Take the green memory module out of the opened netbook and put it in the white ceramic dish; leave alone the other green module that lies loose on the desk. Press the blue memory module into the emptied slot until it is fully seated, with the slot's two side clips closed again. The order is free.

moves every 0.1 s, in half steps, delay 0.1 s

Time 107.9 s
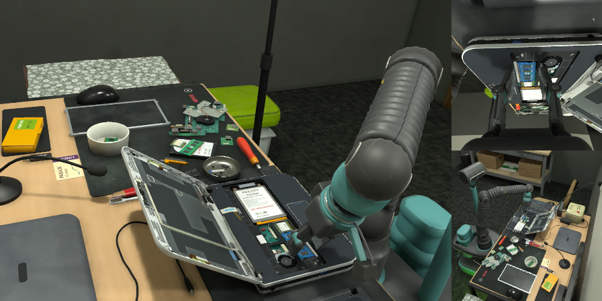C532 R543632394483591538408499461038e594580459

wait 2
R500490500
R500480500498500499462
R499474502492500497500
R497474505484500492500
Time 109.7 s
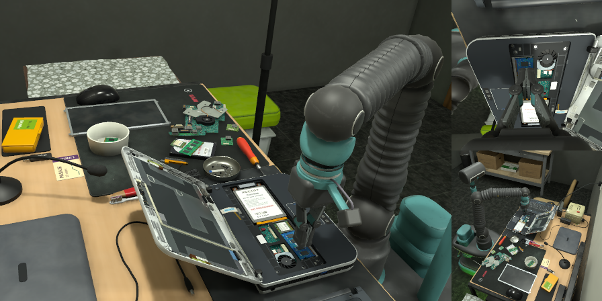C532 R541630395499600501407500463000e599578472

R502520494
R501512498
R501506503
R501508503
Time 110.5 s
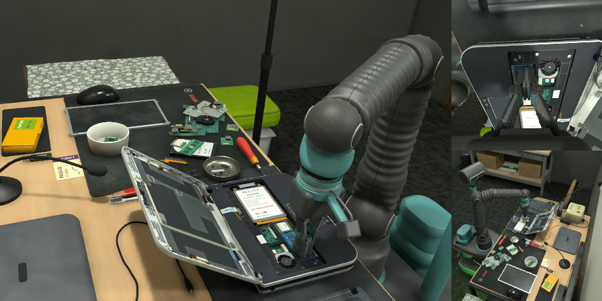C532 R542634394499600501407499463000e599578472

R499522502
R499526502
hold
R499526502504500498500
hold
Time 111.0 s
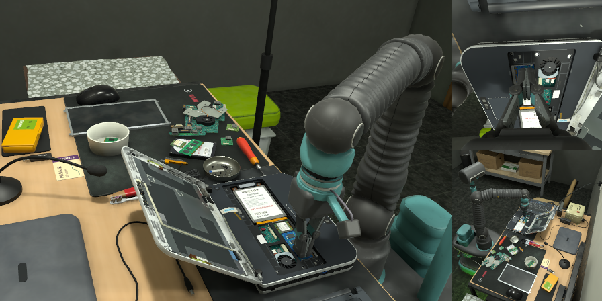C532 R542635394499600500407499463000e599578472

hold
R499518502
R497510501
R497500501
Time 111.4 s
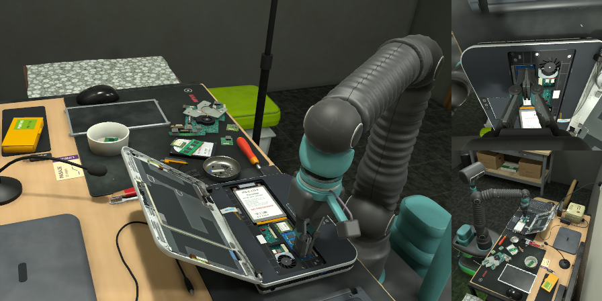C532 R542635394499600501407500463000e599578472

R497494501
R498494499
R501496496
hold
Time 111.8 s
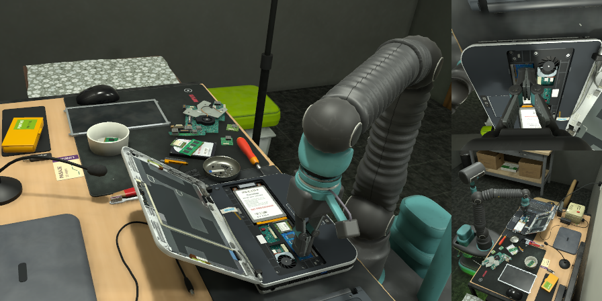C532 R541634394500600502407500463000e598578471

R502500497
hold
hold
hold
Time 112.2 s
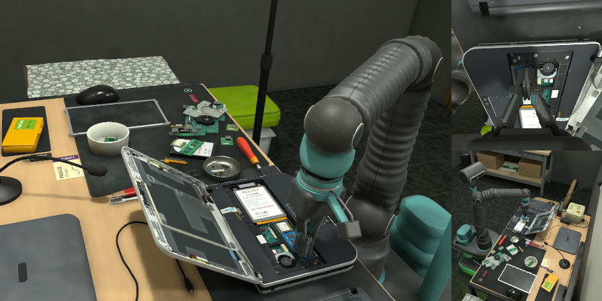C532 R542634394499600502407500463000e598578471

R500502500
hold
R500502500
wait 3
R501500498
hold
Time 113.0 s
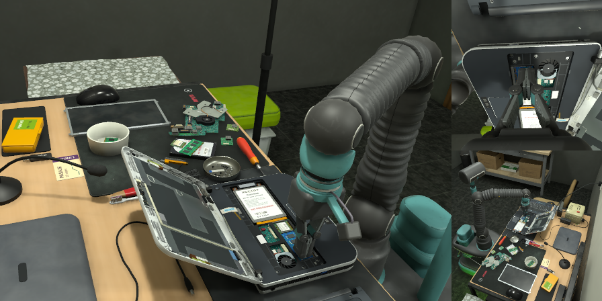C532 R542634393500600502407500463000e598578471

R501500496
R501500496
hold
hold
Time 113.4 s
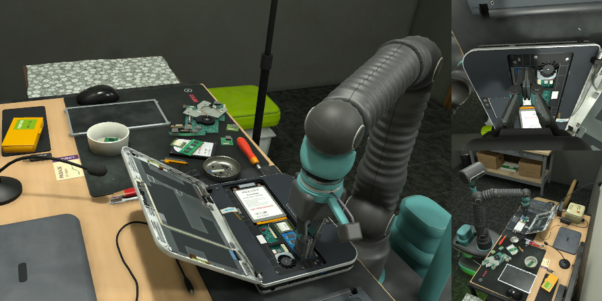C532 R542634393499600502407500463000e598578471

R502502497
R502504497
R501506498
R499506497
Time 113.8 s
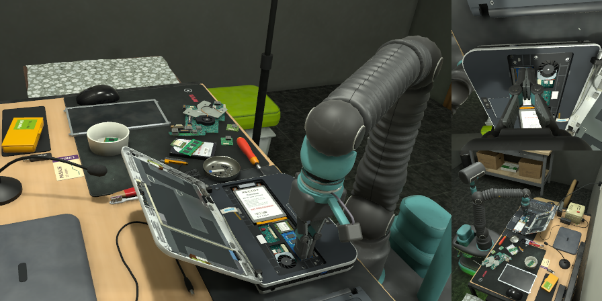C532 R542634393499600502407500463000e598578471

R499506497
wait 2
R500506500
R499506502
R497506505
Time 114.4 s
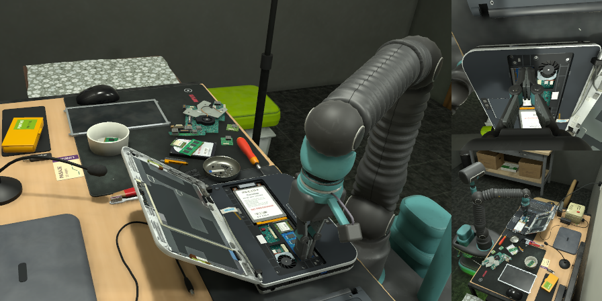C532 R542634393499600502407500463000e598578471

R497504508
R497500508
R496494509
R489492524
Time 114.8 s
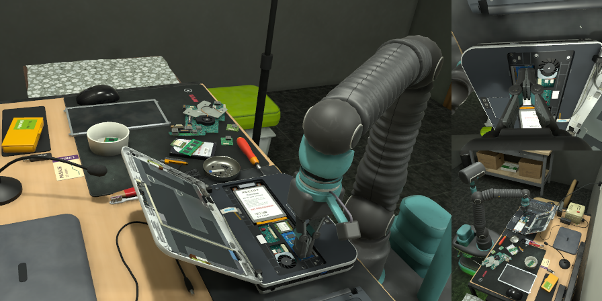C532 R542634394500600501407500463000e598578471

R484492539
R480496552
R479498553
R481500550
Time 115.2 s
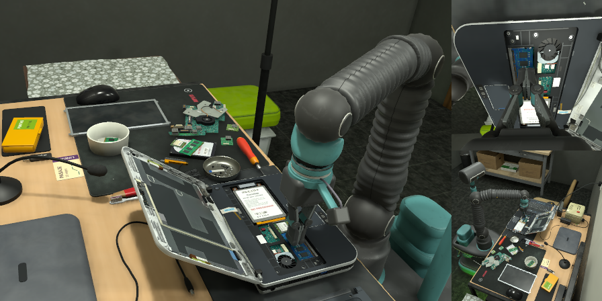C532 R538633401500600501407500463000e601578475

R482502541
R489508524
R497508508
R501506498
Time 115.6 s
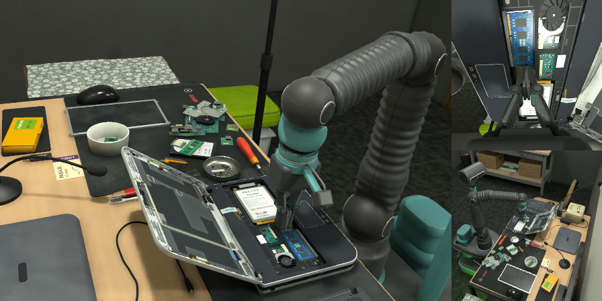C532 R535634410500600501407500463000e603578478

R503502495
R503500492
R503500492
hold
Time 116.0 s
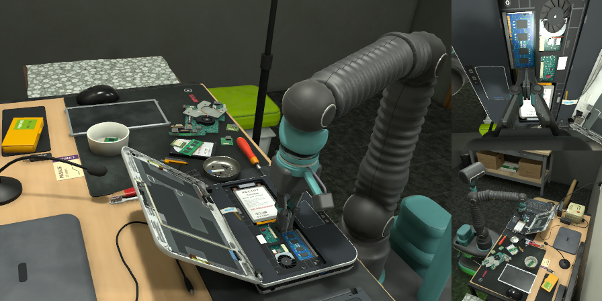C532 R535634409499600502407500463000e603578478

hold
R499496497
R500486500498500499540
R507468493497500501540
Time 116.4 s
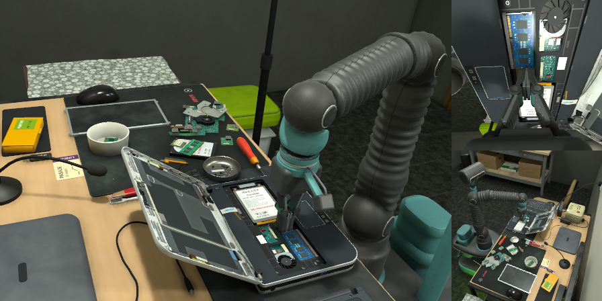C532 R535634409499600502407500463000e603578477

R517450482499500502540
R525440469500500500540
R533436462501500498540
R534438460500500500540
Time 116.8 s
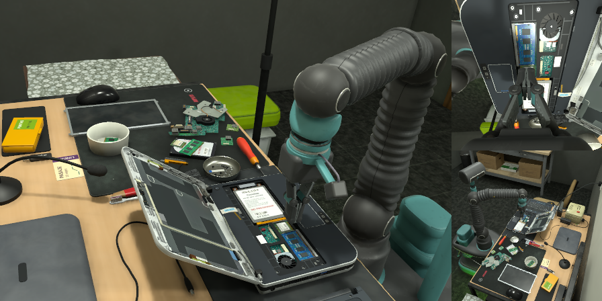C532 R539625405499600502407500462003e602578477

R530446465500500500540
R521460476498500499521
R513474484
R507488493
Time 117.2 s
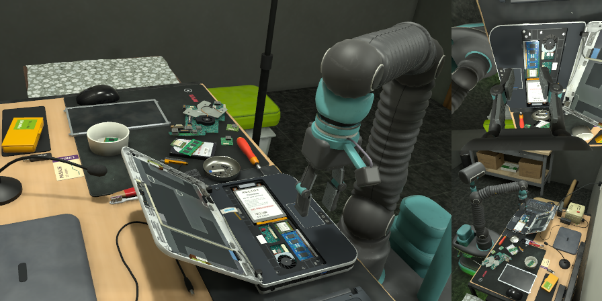C532 R545613398499600502407500462040e600578474

hold
hold
hold
hold
hold
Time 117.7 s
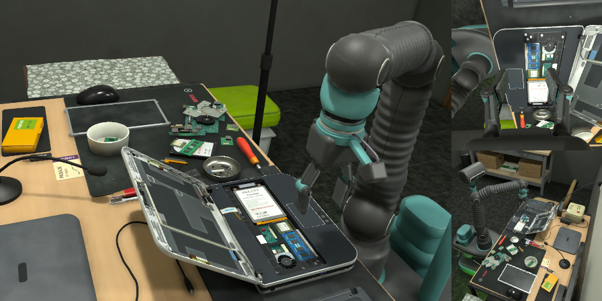C532 R546612397499600501407500462060e600578473

R497512498500500500460
R492526497500500500460
R489546495500500500460
R487560494
R486566493500500500460
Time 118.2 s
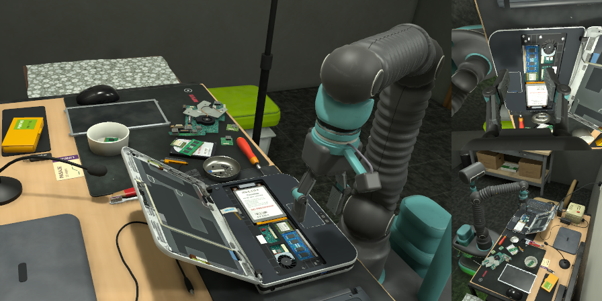C532 R544617397499600501407500462049e600578473

R486564496500500500469
R489550495
R492534497
R496516499
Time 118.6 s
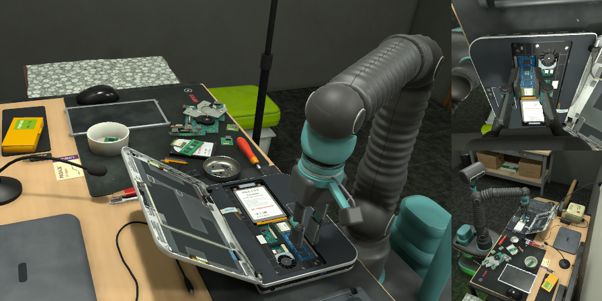C532 R541630395500600502407500462018e599578472

hold
R500500500
hold
hold
hold
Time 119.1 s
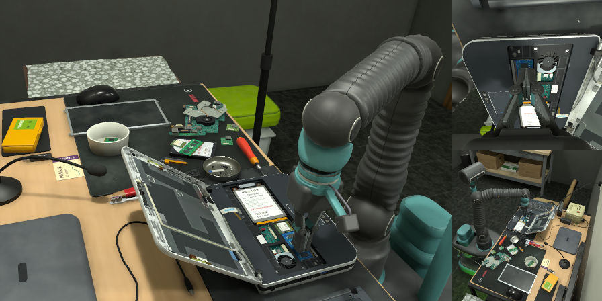C532 R541632395499600501407500462000e599578472

R500504500
R500508500
R501508498
R502502497
R502500494
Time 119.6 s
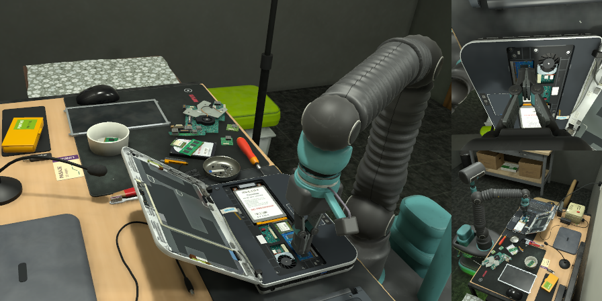C532 R541633395499600501407500462000e599578472

R502500494
R502502494
R503500495
R502500497
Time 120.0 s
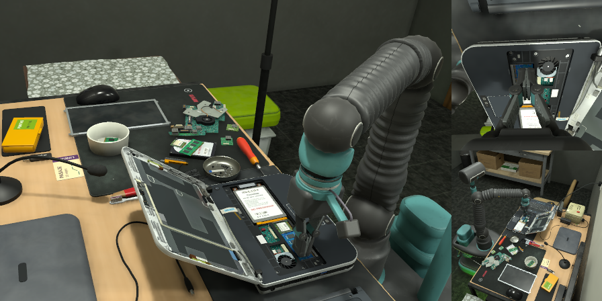C532 R541634394499600501407500462000e598578471

hold
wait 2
R500502500
hold
hold
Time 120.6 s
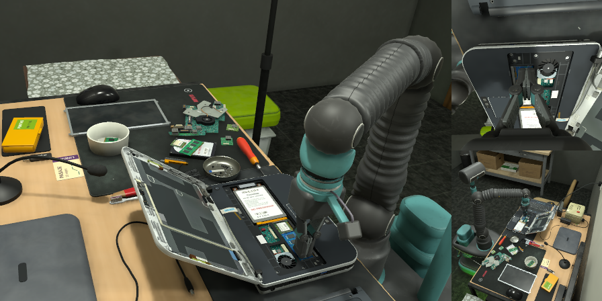C532 R542634393499600501407500462000e598578471

hold
hold
R500498500
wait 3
R502500497
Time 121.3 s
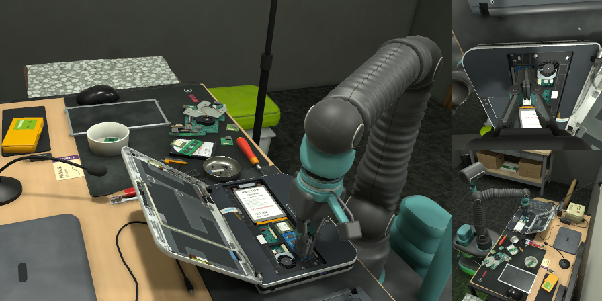C532 R542634393499600501407500462000e598578471

R502500494
hold
hold
R502502497
R501504498
